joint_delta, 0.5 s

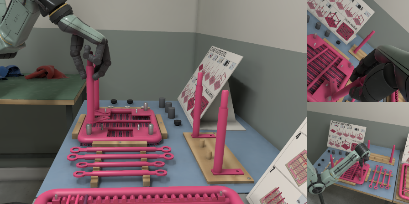R joints 33 6 120 29 -101 -41, 507 -144 219, 0 0 -100, 94 35 0, 12, tips 19 39 149, 31 67 150, 8 71 150, -13 52 68. Torso joints 764. Base. Camera 832 -946 372, -16 95 -27, 98 18 3

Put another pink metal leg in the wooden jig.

R499477522500500501489t502517495i497491497m500492497r500499500 B500500500
